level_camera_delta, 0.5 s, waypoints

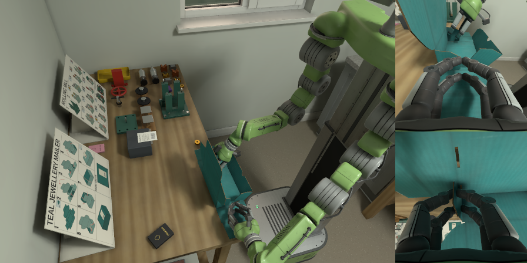R 89 999 726, -54 82 -17, 26 -2 -97, 0, tips 18 -16 144, 18 -3 142, -18 4 144, -18 -8 146. L 187 983 514, -26 29 92, 96 0 27, 0, tips 18 7 146, 18 -6 146, -18 -4 145, -18 9 146. Base. Camera 1893, 3 72 69, 100 -4 0

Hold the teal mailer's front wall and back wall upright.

R501500501500500500500t501504498i499495498m499481488r499527483 L501500501499500500500t500498499i500503498m500504499r500496498 B500500500
